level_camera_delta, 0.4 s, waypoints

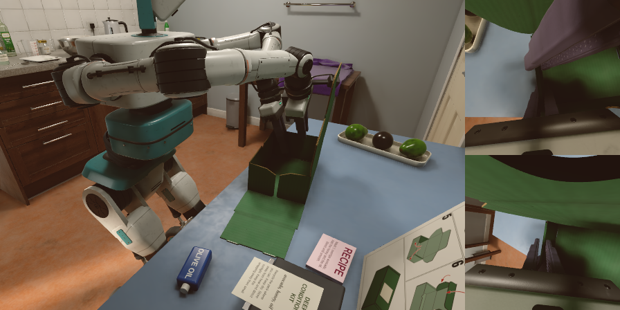R 222 333 769, 28 86 43, -34 50 -79, 18. L 180 405 793, 34 93 -13, -40 2 -91, 9. Base. Camera 438, 0 48 88, 100 -1 0

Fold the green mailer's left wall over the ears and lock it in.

R501516499500500500492 L500510502506499500497 B500500500
